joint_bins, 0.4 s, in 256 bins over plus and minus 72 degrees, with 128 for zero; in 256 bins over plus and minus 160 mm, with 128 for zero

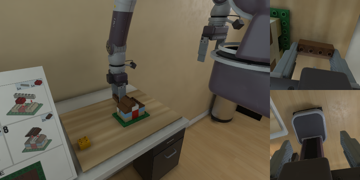R joints -15 14 20 127 0 20 15, 331 -115 228, 0 0 -100, 0 -100 0, 94. L joints 7 56 25 74 0 25 85, 497 241 51, 0 0 -100, 100 2 0, 63. Torso joints 805. Base. Camera -39 471 379, 77 -45 -45, -51 -86 1

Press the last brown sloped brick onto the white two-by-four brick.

128 126 132 126 128 128 128 255 126 100 129 159 128 123 134 122 130 128 128 128
